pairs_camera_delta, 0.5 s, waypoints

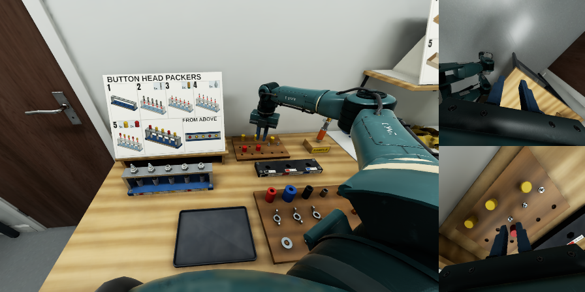R 189 -39 722, 2 78 63, 89 27 -36, 17. L -436 195 166, -1 78 63, -50 -55 67, 29. Base. Head -30 39. Camera 493, 0 -78 -63

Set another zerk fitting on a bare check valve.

R: position x=+0 y=+30 z=+30 rotation rx=+0.2 ry=-1.3 rz=-0.9 | L: position x=+0 y=+0 z=+0 | base forward=+0 left=+0 turn_left=+0.0
